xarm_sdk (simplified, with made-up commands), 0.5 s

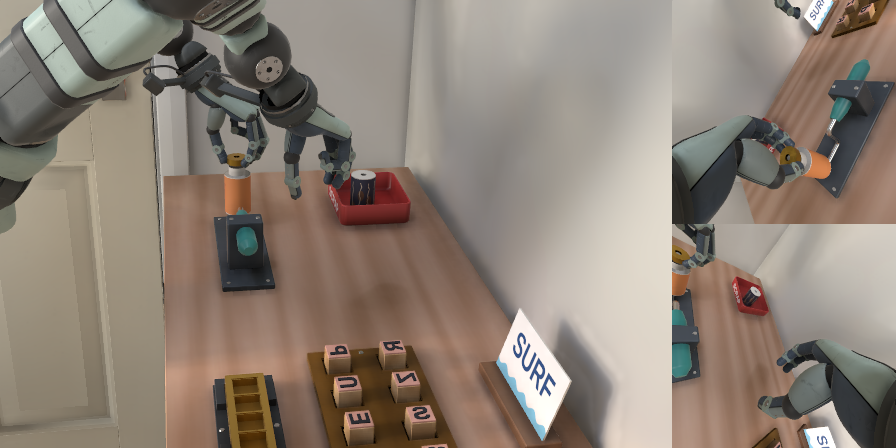R 455 -189 993, 0 1 -100, 98 18 0, 45, tips 13 10 104, 20 68 105, 5 68 105, -9 33 56. L 473 62 937, -1 0 -100, -77 64 1, 21, tips 14 -24 104, 20 -55 105, 4 -58 105, -8 -34 50. Base. Camera -70 -1038 1415, 50 75 -43, 84 -54 3
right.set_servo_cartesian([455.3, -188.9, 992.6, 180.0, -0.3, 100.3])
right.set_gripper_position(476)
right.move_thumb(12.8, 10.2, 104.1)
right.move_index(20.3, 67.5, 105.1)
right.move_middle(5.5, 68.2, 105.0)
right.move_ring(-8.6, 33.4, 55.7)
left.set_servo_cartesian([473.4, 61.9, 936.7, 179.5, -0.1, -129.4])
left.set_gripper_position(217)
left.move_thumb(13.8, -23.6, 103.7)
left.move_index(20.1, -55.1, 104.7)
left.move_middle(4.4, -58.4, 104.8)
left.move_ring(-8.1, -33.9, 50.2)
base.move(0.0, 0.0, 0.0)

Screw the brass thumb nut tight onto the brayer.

right.set_servo_cartesian([455.9, -187.5, 993.0, 180.0, -0.2, 100.3])
right.set_gripper_position(473)
right.move_index(20.3, 66.8, 105.1)
right.move_middle(5.4, 67.5, 105.0)
right.move_ring(-8.6, 33.3, 55.3)
left.set_servo_cartesian([476.2, 66.3, 937.3, 180.1, -0.5, -193.9])
left.set_gripper_position(66)
left.move_thumb(12.8, -35.3, 99.8)
left.move_index(19.0, -48.5, 102.9)
left.move_middle(4.9, -50.4, 102.0)
left.move_ring(-8.1, -34.9, 47.6)
base.move(-0.1, 0.0, 0.0)
